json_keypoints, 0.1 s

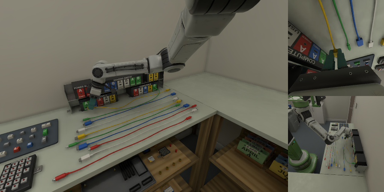R 860 189 53, 12 41 -91, -96 28 0, 14. Base. Camera 167 245 419, 78 -44 -45, -51 -86 -3
{"arm": {"points": [845.4, 140.5, 162.2, 876.2, 184.4, 53.5, 843.8, 193.9, 53.4]}, "base": [0.0, 0.0, 0.000]}

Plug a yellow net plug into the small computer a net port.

{"arm": {"points": [836.9, 125.7, 162.8, 868.7, 166.6, 54.1, 850.7, 175.5, 54.0]}, "base": [0.2, -0.1, 0.000]}
